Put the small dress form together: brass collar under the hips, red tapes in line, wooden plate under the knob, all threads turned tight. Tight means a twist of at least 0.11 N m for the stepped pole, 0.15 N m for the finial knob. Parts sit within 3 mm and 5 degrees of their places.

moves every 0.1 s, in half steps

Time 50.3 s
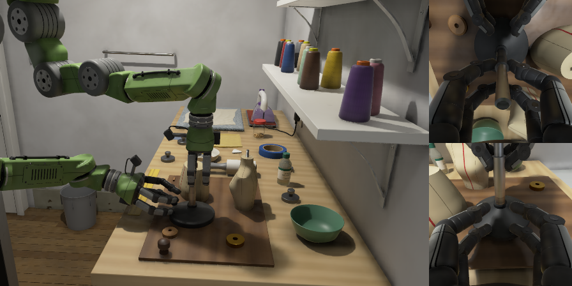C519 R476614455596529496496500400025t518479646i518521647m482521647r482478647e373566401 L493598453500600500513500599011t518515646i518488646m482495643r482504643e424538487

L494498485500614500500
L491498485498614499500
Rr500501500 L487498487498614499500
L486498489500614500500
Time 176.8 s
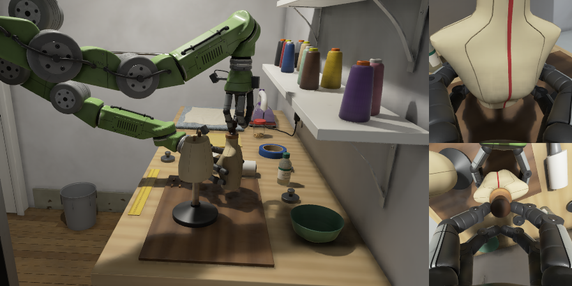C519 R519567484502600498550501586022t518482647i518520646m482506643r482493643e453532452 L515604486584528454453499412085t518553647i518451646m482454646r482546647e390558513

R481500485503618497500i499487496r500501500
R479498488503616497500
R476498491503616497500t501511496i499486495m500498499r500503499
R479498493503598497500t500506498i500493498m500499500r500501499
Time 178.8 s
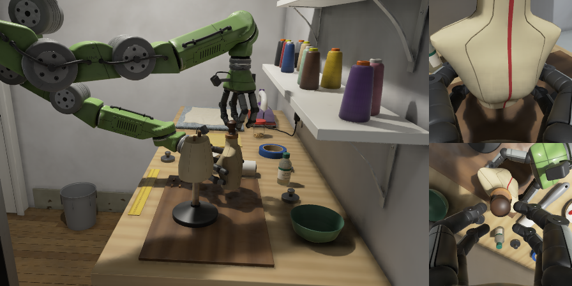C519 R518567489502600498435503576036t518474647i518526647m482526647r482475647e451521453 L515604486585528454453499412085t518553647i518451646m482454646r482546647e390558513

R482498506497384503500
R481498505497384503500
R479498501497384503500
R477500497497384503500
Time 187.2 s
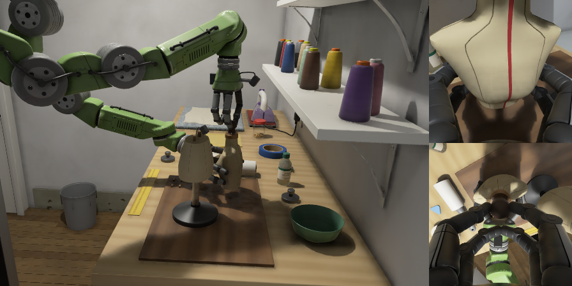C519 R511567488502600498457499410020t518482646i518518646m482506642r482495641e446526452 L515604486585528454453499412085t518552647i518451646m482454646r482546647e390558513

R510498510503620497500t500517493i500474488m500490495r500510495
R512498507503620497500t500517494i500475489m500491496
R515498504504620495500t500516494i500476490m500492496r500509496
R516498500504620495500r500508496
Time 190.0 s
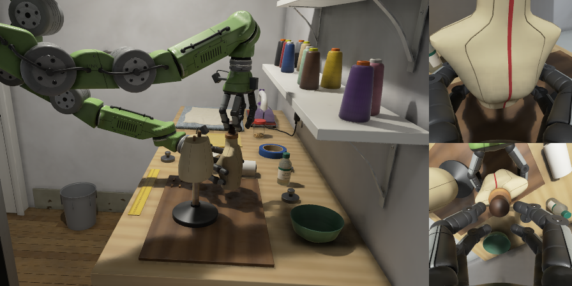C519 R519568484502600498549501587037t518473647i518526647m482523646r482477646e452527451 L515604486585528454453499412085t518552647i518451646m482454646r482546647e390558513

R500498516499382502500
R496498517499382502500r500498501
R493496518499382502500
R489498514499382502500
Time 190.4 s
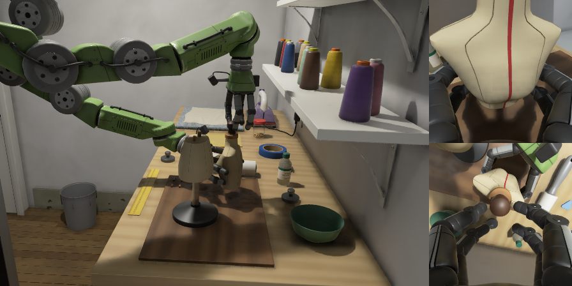C519 R519568488502600498465503593036t518474647i518526647m482525646r482474647e452522453 L515604486585528454453499412085t518552647i518451646m482454646r482546647e390558513

R485498511497384500500
R482500509496384502500
R479498506497382503500
R479498503497380503500
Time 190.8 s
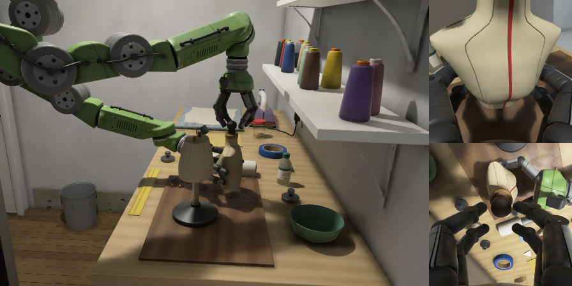C519 R517568490502600497411503545036t518474647i518526647m482525646r482474647e449519453 L515604486585528454453499412085t518552647i518451646m482454646r482546647e390558513

R477498499499380502500
R478498495497382503500e487498494
R479498491497382503500e489508494
R482498488497382503500e492508494
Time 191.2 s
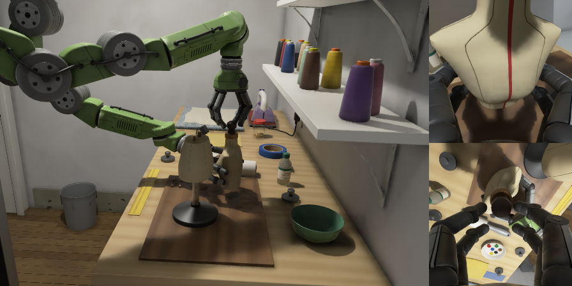C519 R513568490502600498413501451036t518474647i518526647m482525646r482474647e446519452 L515604486585528454453499412085t518552647i518451646m482454646r482546647e390558513

R484500484497382503500e492508491
R487498481497382503500e495504491
R491500480497382503500e495506491
R494498479497382503500e498500490 Le503502500
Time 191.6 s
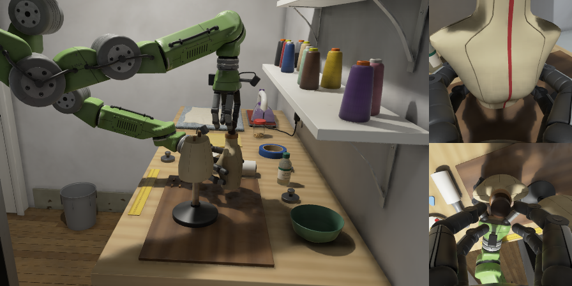C519 R510568487502600498481498402036t518474647i518526647m482525646r482474647e443521450 L515604486585528454453499412085t518552647i518451646m482454646r482546647e390558513

R499498479497382503500e502502491
R501496483499398502500t500505500i500494500m500495500r500506500
R500500487499428502500t500510500
R499498492499460502500t500505500i500494500m500495500r500506500
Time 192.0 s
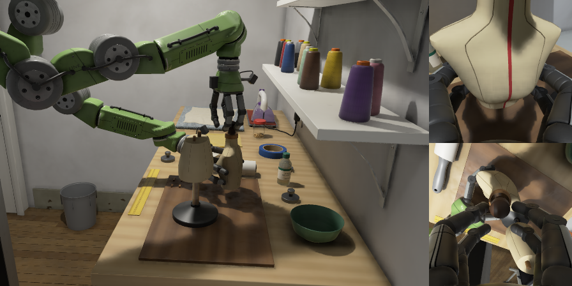C519 R511568484502600498550497413027t518479647i518522647m482522646r482478647e443520448 L515604486585528454453499412085t518552647i518451646m482454646r482546647e390559513

R498498496500484500500t500502500i500494500m500495500r500506500
Rt500499499i500499499m500495500
Rt500512496i500485495m500487496r500514495
Rt500522491i500472487m500475488r500526487
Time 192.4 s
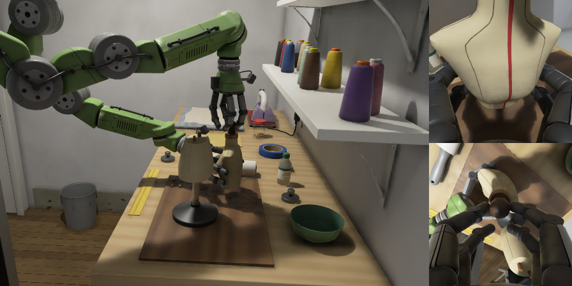C519 R511568484502600498556497417023t519480646i518519647m482515646r482486646e443520448 L515604486585528455453499412085t518552647i518451646m482454646r482546647e390559513

R496498502500526500500t500527487i500465481m500470482r500530481
R494498508501572498500t500524489i500467483m500482489r500518489
R491498514503606497500t500522490i500469485m500485492r500515492
R494498516503618497500t500521492i500471487m500487494r500513494
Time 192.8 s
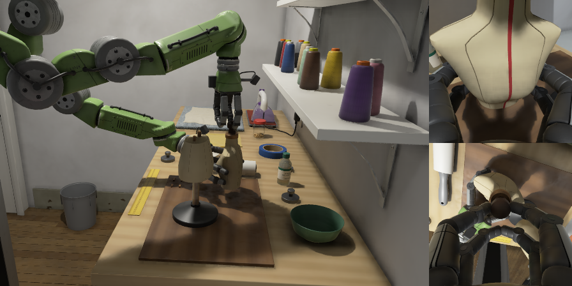C519 R510568485502600498515498401021t519482646i518519646m482506641r482495641e443523449 L515604485585528454453500412085t518552647i518451646m482454646r482546647e390558513

R499498517503620497500t500520492i500472487m500488494r500512494
R503498515503622497500t500519493i500473488m500489495r500511495
R507498514503622497500t500517493i500475489m500490496r500509496
R510498510503620497500t500516494i500477491m500492497r500508497
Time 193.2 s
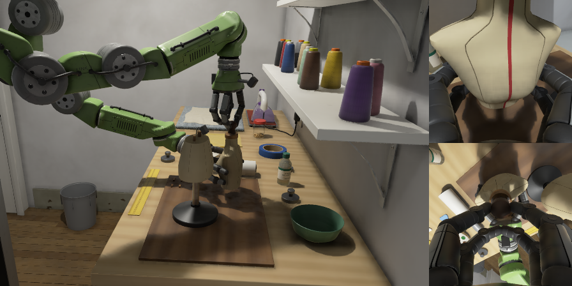C519 R511568489502600498434500425021t518482646i518519647m482506642r482495642e446526452 L515604486585528454453499412085t518552647i518451646m482454646r482546646e390559513

R511498509503620497500t500514495i500479492m500494498r500506498
R513498506503620497500t500513495i500480493m500496498r500504498
R514498501503620497500t500512496i500482494m500497499r500503499
R515498497503620497500t500511496i500483494m500499499r500501499
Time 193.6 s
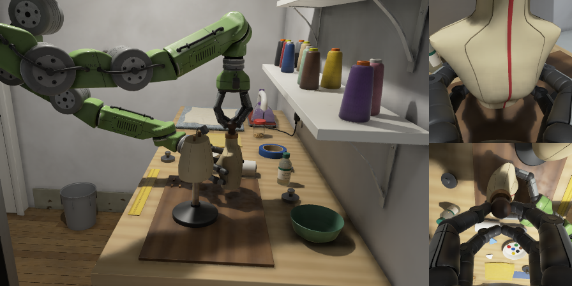C519 R515568491502600498400502503022t518482647i518520647m482507643r482494642e450527454 L515604486585528454453499412085t518552647i518451646m482454646r482546647e390559513

R515498491503620497500t500510497i500484495r500501500
R513498487503620497500t500509497i500485495m500501500r500499500
R510498485504620495500i500486495
R507498482504620495500t500509497
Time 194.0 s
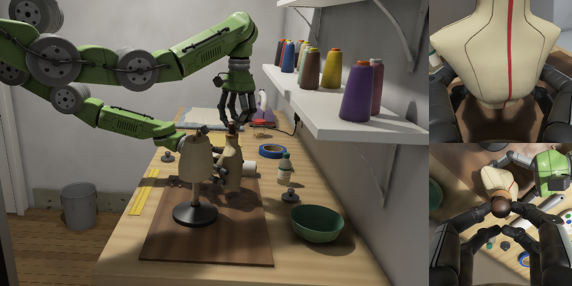C519 R518568489502600497438503579022t518482647i518520647m482508643r482493643e452528454 L515604486584528454453498412085t518552647i518451646m482454646r482546646e390558513

R504498480503620497500
R499498479504620498500m500499500r500501500
R495498478503622497500
R491498480503620497500
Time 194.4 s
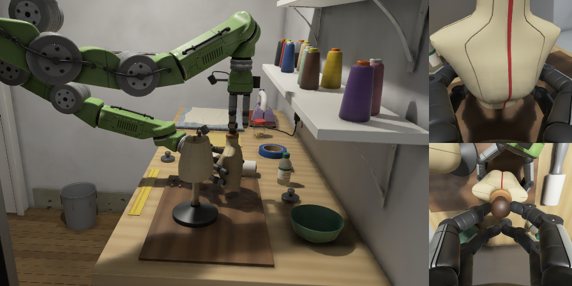C519 R519568485502600498521502598022t518482647i518520647m482508643r482493643e453530452 L515604486584528454453498412085t518552647i518451647m482454646r482546646e390558513

R487498481503620497500
R484498482503620497500
R481498485503622497500t500509497i500487496m500501500r500499500
R479498488503620497500i500488496
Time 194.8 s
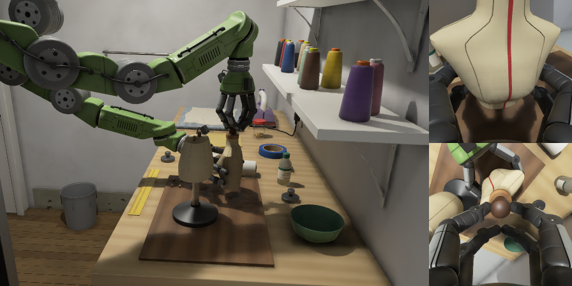C519 R517568482502600498589499546022t518482647i518520647m482508643r482493643e452534450 L515604486584528454453499412085t518552647i518451647m482454646r482546646e390558513

R481498492503598497500t500505498i500494498
R485498496501564498500t500501500i500499500m500499500r500501500
R491498498500530500500t500499500i500501500m500501500r500499500
R495498496500504500500t500499500i500502500
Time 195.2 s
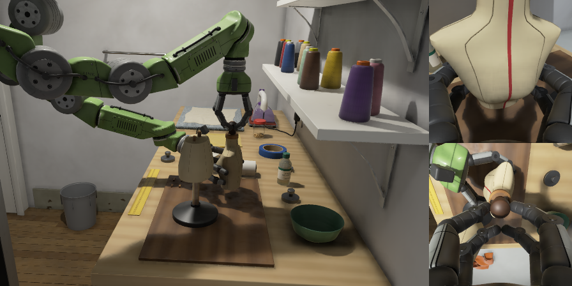C519 R515568482502600498600498498024t518480647i518520647m482509643r482493643e450534450 L515604485584528454453499412085t518552647i518451647m482454646r482546646e390558513

R503498497500468500500t500498499i500502499m500503500r500497500
R508500499499422502500t500498499i500503499m500503500r500497500
R513498503497390503500t500493500i500506500m500511502r500487502
R512496507497380503500t500494500i500504500m500512503r500486503
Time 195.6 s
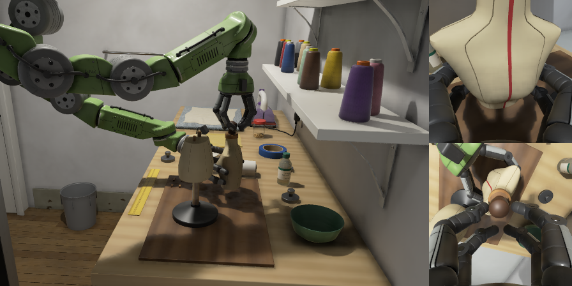C519 R516568482502600498594499534030t518477647i518523646m482512643r482490643e451531450 L515604486584528454453499412085t518552647i518451646m482454646r482546647e390558513

R510496510499380502500t500497500m500511503r500488503
R507498514499378502500t500501500m500507502r500493502
R503498515499378502500
R500498516499378502500m500502500r500498500
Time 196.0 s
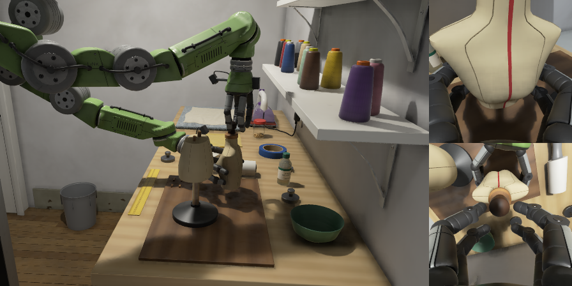C519 R519568485502600498534502594037t518473647i518526647m482524647r482476646e452526451 L515604486585528454453499412085t518552647i518451646m482454646r482546647e390559513

R494498516497378503500
R492498516496380502500m500501500r500499500
R487498515499380502500 Li499553485m499553483r499450482
R483498512499380502500
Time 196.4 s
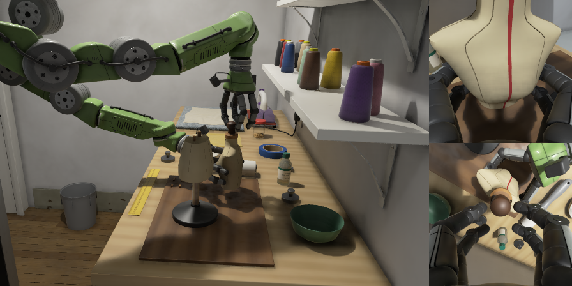C519 R518568489502600498439503579036t518474647i518526647m482525647r482475646e451522453 L515604486585528454453499412085t518552647i518451646m482454646r482546646e390559513

R481498508499380502500
R479500503497380503500
R479498501497378503500
R478498498497378503500
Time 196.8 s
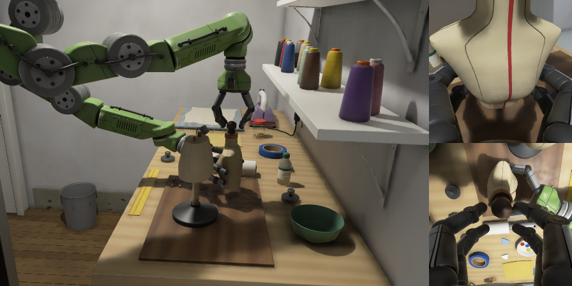C519 R515568491502600498400502503036t518474647i518526647m482525647r482475646e448519453 L515604486585528454453499412085t518552647i518451646m482454646r482546646e390559513

R478500492496380502500e487500494
R480498489497380503500e486504491
R483498486497380503500e489506491 Li499553485m499553483r499450482
R486498483497378503500e490508490 Li499553485m499553483r499450482e504500501
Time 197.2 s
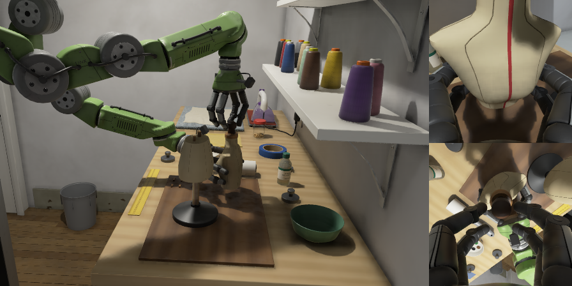C519 R511568489502600498434500425036t518474647i518526647m482525647r482474646e445520451 L515604486585528454453499412085t518552647i518451646m482454646r482546646e390558513

R488500480497378503500e493506489 Li499553485m499553483r499450482e503504500
R494496479497378503500e496502489 Li499553485m499553483r499450482
R497498479497380503500e500500490 Li499553485m499553483r499450482e503502500
R501498480497380503500 Li499553485m499553483r499450482
